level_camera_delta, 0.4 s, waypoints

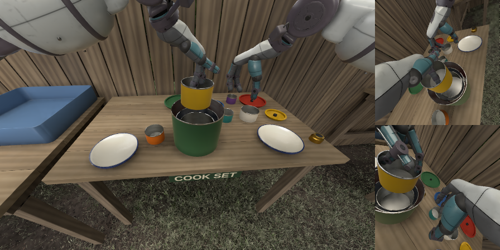R 203 201 468, 0 100 0, -49 0 87, 66, tips 15 -4 152, 30 95 155, 6 68 154. L 1 160 388, -7 99 -7, -65 -10 -75, 0, tips 73 -128 91, 29 -67 151, 9 -155 149. Base. Head -4 39. Camera 436, 0 63 77, 100 0 0

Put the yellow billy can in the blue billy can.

R500500500t500500500i500500500m500501500 L500500500500500500500t500500500i500507497m491491495
